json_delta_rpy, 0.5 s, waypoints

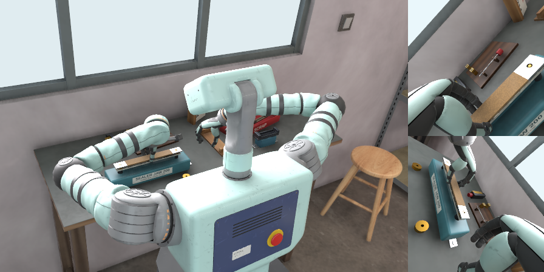R 470 -201 970, 1 0 -100, 82 57 1, 36, tips 13 15 104, 17 64 105, 4 63 105. L 520 0 933, 0 -3 -100, -100 2 0, 24, tips 13 -21 104, 18 -57 106, 3 -57 105. Base. Camera -500 469 1787, 69 -46 -56, -51 -86 9

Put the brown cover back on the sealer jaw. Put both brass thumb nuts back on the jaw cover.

{"right": {"position": {"x": 0.0, "y": 0.1, "z": 0.0}, "thumb": {"thumb_x": 0.1, "thumb_y": -0.2, "thumb_z": 0.0}, "index": {"index_x": 0.0, "index_y": 0.1, "index_z": 0.0}, "middle": {"middle_x": 0.0, "middle_y": 0.1, "middle_z": 0.0}}, "left": {"position": {"x": 0.2, "y": 0.1, "z": -9.8}, "rotation": {"roll": 0.0, "pitch": -0.1, "yaw": 0.0}, "grip": 0.11, "thumb": {"thumb_x": 1.4, "thumb_y": -11.3, "thumb_z": -2.8}, "index": {"index_x": -0.3, "index_y": 6.7, "index_z": -1.5}, "middle": {"middle_x": 0.1, "middle_y": 4.1, "middle_z": -1.3}}, "base": {"forward": -0.1, "left": 0.1, "turn_left": 0.0}}
